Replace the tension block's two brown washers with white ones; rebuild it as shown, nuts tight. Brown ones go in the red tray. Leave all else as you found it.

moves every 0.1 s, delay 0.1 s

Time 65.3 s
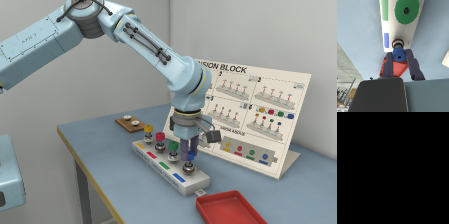C520 R514587407500600500567500575026e450503445

R502500498500474500500
R504500498500459500500
R505500498500447500500
R506501499501442500500
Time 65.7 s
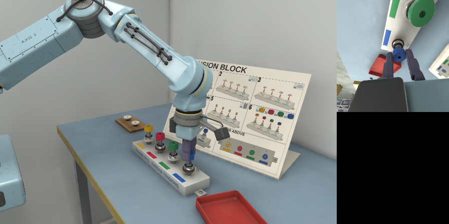C520 R515587406500600500536500593026e451502443

R506501501501442500500
R506501502501442500500
R505501503501442501500
R504501504501441501500
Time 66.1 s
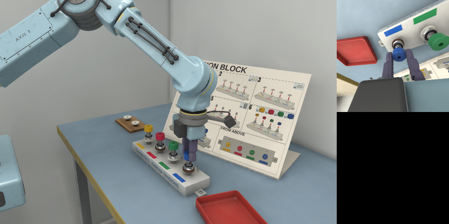C520 R517587406500600500452501588026e451497433

R503501505501441501500
R502501506501443501500
R501501506501442501500
R499501506501442501500
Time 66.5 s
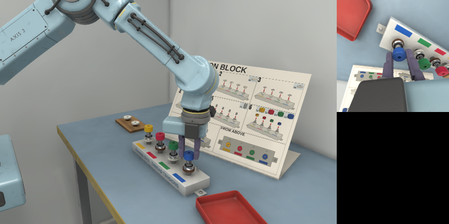C520 R519587409501600499402501519026e451494425

R498501506501442501500
R497501505501443501500
R496501504501442501500
R495501503500442501500
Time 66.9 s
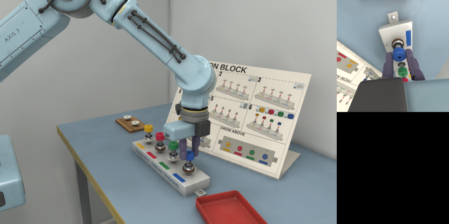C520 R518587411501600500422500437026e450491417

R494501502500442501500
R494501501500441500500
R494501499501442500500
R494501498501442500500
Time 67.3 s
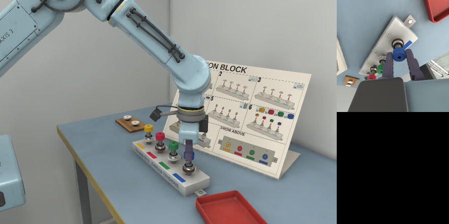C520 R516587412500600500499500400025e449489408

R495501497501442500500
R495501496501442500500
R496500495501442501500
R498500494501443501500
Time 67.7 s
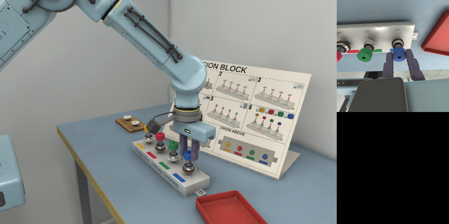C520 R513587411501600499576499435025e448488399

R499500494501445501500
R500500494501445501500
R501500494501445501500
R503500495501445501500
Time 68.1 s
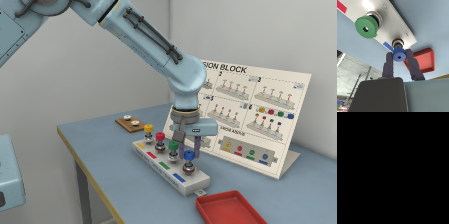C520 R513587408501600499599499514025e448489391

R503500495501447501500
R503500497501456501500e503511478
R503500498501469501510
R502500499501483501500
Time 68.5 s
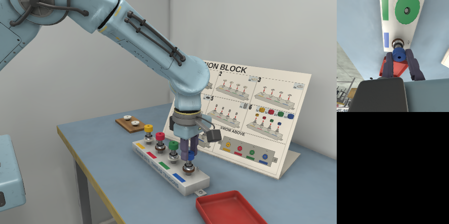C520 R514587406501600500561500579026e449493382

R501500500500494500500
R500501500500499500500
hold
hold
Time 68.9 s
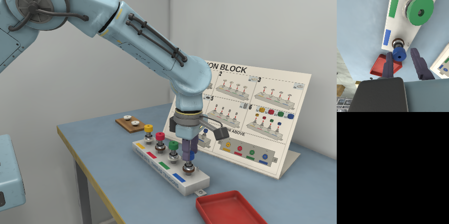C520 R514587406500600500548500588036e449494380

hold
R497500500500512500500
R495500499500526500500
R494500502500539500500
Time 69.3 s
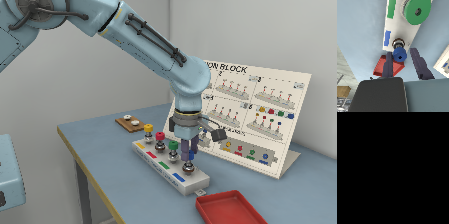C520 R514587406500600500559500581036e449494380

R495500504500548500500
R496500507499552500500
R497500508499553500500
R499500509500553500500
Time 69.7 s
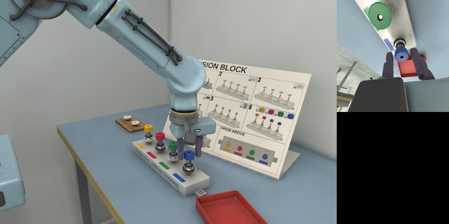C520 R512587408500600500598500522036e448490386

R501500508500554500500e501497518
R503500508499556500500e502499519
R505500507499557501500e502500522
R506500506499558501500e503501523
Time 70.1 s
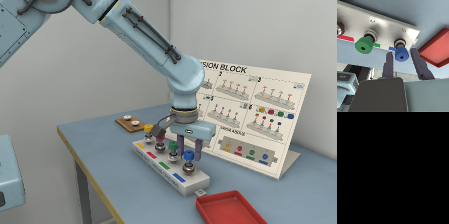C520 R512587411500600500582500443036e448488395

R507500505499558500500
R508500504499559500500
R509500502500558500500
R509501499500558500500
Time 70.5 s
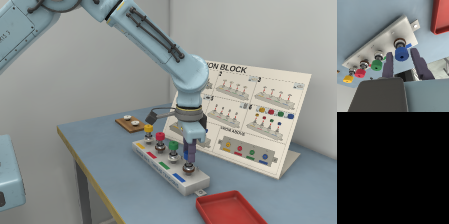C520 R515587414500600500509500400036e449489405

R509500497499558500500
R508500496499557500500
R506500494500557500500
R505500493500557500500
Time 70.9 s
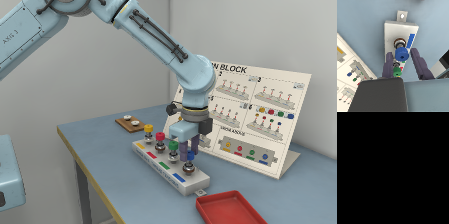C520 R519587412500600500429500429036e451491413

R504500492499558500500
R502500491499558500500
R499500491500558500500
R497500491500558500500
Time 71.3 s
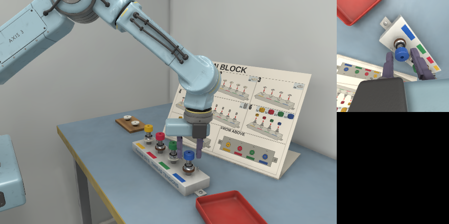C520 R520587409500600500400500509036e452494421

R496500492500558500500e500504514
R495500493500558500500e499504515
R493500494499557500500e499506519
R492501497499558500500
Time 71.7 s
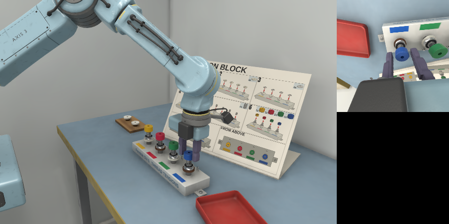C520 R518587405500600500443500582036e452496428

R491500499500558500500
R491500500500558500500
R492500502499558500500
R494500504499549500500
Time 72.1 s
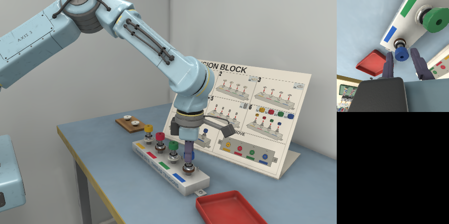C520 R515587405500600500527500596036e451500438

R497500505500535500500e500514521
R500500504500519500464e501514517
R501500502500507500500
hold
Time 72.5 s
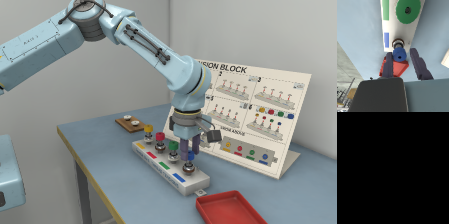C520 R514587407500600500567500575030e450506447

R500500500
hold
hold
hold
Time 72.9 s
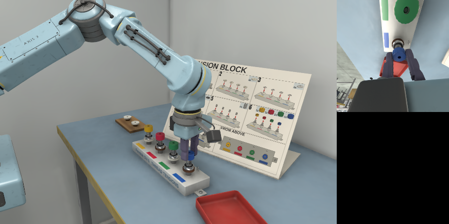C520 R514587407500600500567500574025e451506448

hold
R501500499500488500500
R502500499500474500500
R504500498500459500500
R505500498500447500500
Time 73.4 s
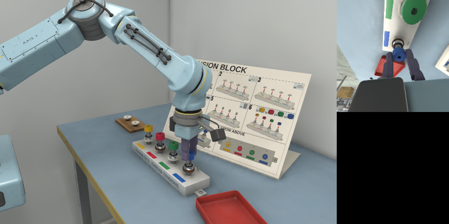C520 R514587406500600500552500585025e451504445

R506501499500442500500
R506501501501442500500
R505501502501442500500
R505501503501442500500
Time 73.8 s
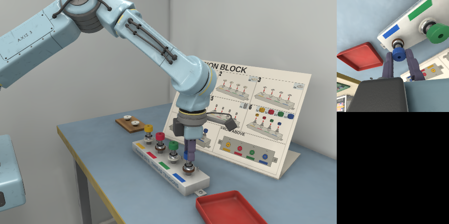C520 R517587406500600500472500596025e451499436

R504501504501442501500
R503501505501442501500
R502501506501442501500
R500501506501442501500
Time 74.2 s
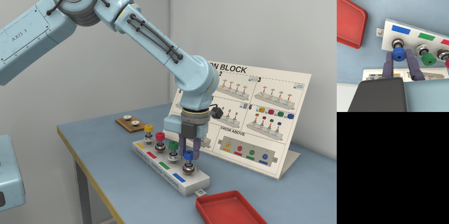C520 R519587408501600500408501540025e451495427

R499501506501442501500
R498501505501441501500
R497501505501442501500
R496501504500442501500
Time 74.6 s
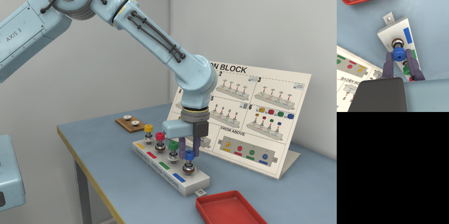C520 R519587411501600500411500455025e451492419

R495501503500443500500
R494501502500442500500
R494501501501442500500
R494501499501442500500
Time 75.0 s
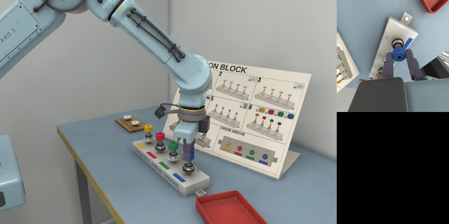C520 R516586412500600500477500403025e449489411

R494501498501442500500
R495501497501441500500
R496501496501443501500
R497501495501442501500
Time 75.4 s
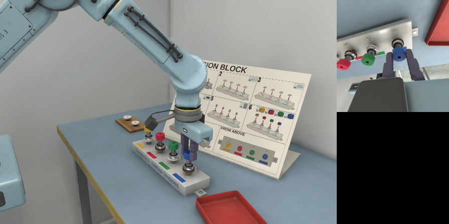C520 R514586411500600500560499420025e448488402

R498501495501443500500
R499501494501444500500
R500501494501445501500
R501501495501445501500e502508475
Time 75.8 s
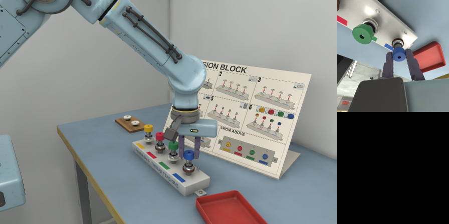C520 R513586409501600499600499494025e448489393

R502501495501445501500
R503501496501446501500
R503501497501456501500
R502501498501469501510
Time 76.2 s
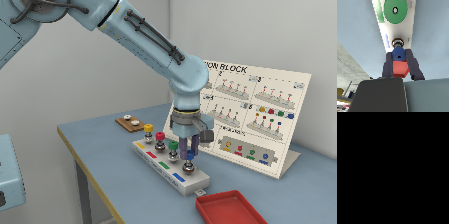C520 R514586407501600500572500569025e449492384

R501501499501482501500
hold
R501500500500499500500
hold
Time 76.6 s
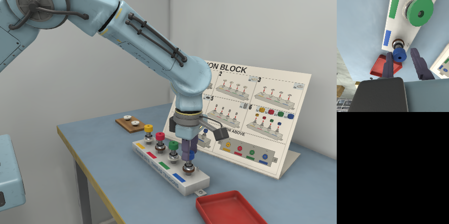C520 R514587406500600500548500588036e449494381

hold
R498500500500513500500
R495500499500527500500
R494500502500539500500
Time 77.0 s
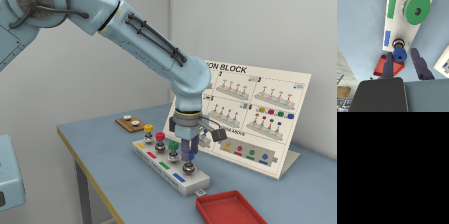C520 R514587406500600500559500581036e449493381

R494500505499547500500
R496500507499552500500
R497500508500553500500
R499500508500554500500
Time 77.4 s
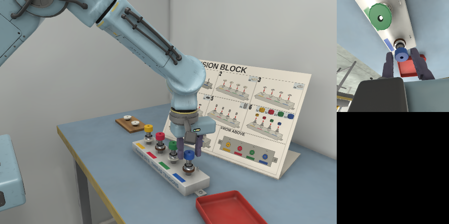C520 R512587408500600500597500522036e448489388

R501499508499554500500
R503500508499556501500
R505501507499557501500
R506500507499557500500
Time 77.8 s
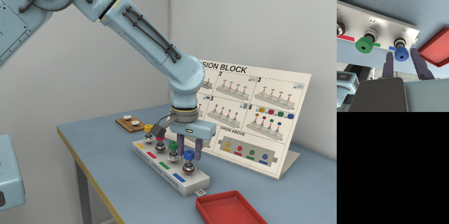C520 R512587411500600500582500443036e448488397

R507500506499557500500
R508500503500558500500e503504518
R509501501499559500500e504506517
R509500499499558500500
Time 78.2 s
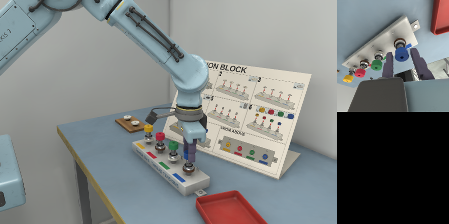C520 R516587413500600500509500400036e449489407

R509500498500558500500
R508500495500559500500
R507500494499558500500
R505500493499557500500
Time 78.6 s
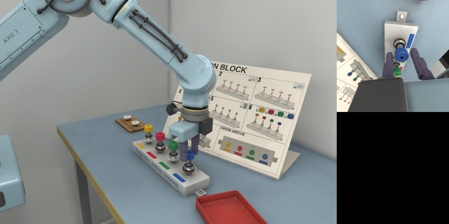C520 R519586412500600500429500430036e451491415

R503500492500558500500
R501500491500558500500
R500501491500557500500
R498500492499558500500
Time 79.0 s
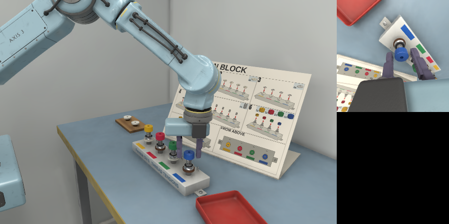C520 R520587409500600500400500509036e452494422

R496500492499558500500
R494500493500558500500
R493500494500558500500
R492500496499558500500
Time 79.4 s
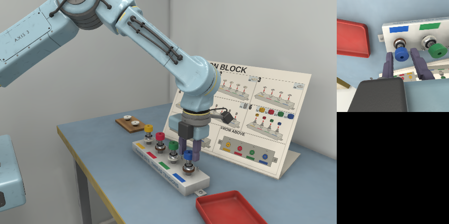C520 R518586405500600500444500583036e452497431

R492500499499558500500
R491500500500558500500
R491500502500558500500e497510522
R494500504499550500500
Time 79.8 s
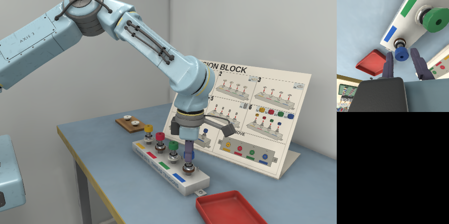C520 R515586405500600500527500596036e451502441

R498500505499534500500
R500500504500519500464
R500500502500508500500
hold
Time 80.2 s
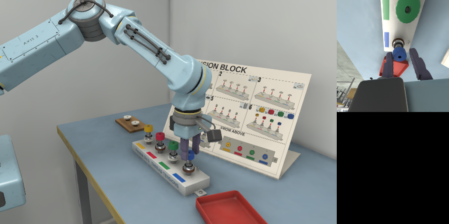C520 R514586407500600500567500574029e450506447

hold
hold
hold
hold
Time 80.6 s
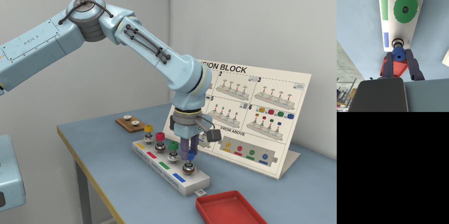C520 R514586407500600500567500574025e450506448

hold
R500501499500487500500
R502501498500473500500
R504501498500458500500
R505501498500447500500
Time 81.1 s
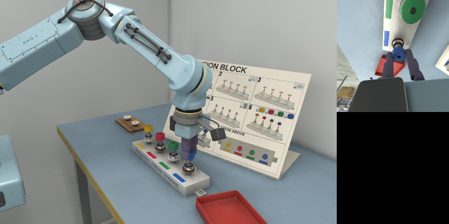C520 R514586406500600500552500585025e451504445

R505501499501442500500
R505501500501441500500
R505501502501442500500
R505501503501442501500
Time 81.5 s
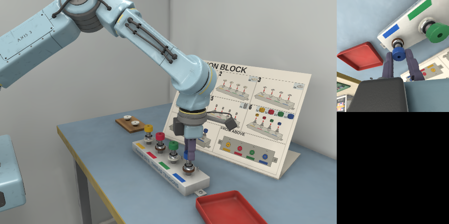C520 R517586406500600500472500596025e451498436

R504501504501441501500
R503501505501441501500
R502501505501442501500
R501501505501442501500
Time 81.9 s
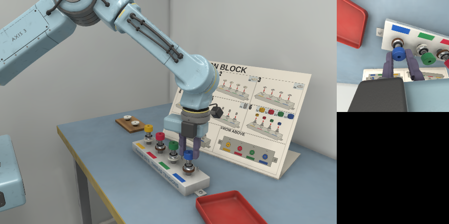C520 R519586408500600499408501540025e451495427

R499501505501442501500
R498501505501441501500
R497501505501441501500
R496501504501441501500
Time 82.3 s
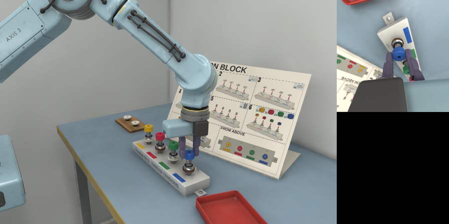C520 R519586411500600500410500455025e450492419

R495501503501441501500
R495501502501442500500
R495501501501443500500
R495501499501442500500
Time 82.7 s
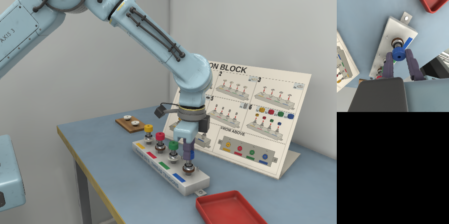C520 R516586412500600500477500403025e449489411

R495501498501441500500
R495501497501441500500
R496501496501442500500
R497501496501442500500
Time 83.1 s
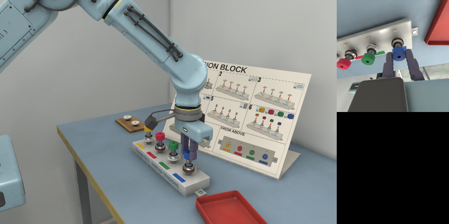C520 R514586411500600499560499420025e448488402

R498501495501442501500e500504473
R499501495501444501500
R500501495502445501500
R501501495502446501500
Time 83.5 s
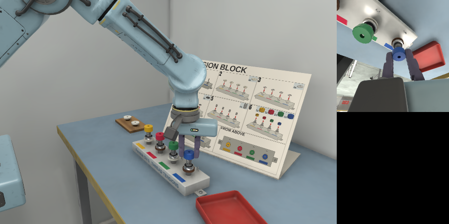C520 R513586409501600499600499494025e448489392

R502501495501445501500
R503501496501446501500
R503501497501456500500
R502501498501469500500
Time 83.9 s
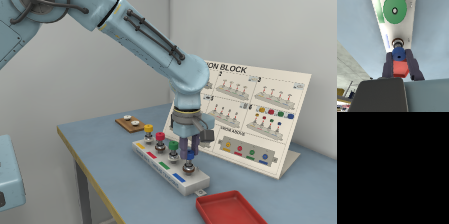C520 R514586407500600500573500569025e448492384

R501499499500483500500
R500497500500493500500
R500496500
hold
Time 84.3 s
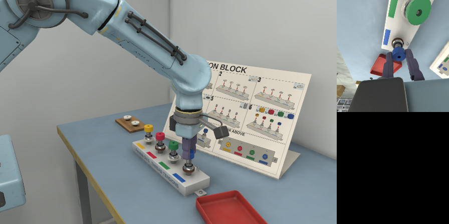C520 R514586406501600500548500588025e449493381

hold
R500499500
R500493500500502500500
R499487500500505500500
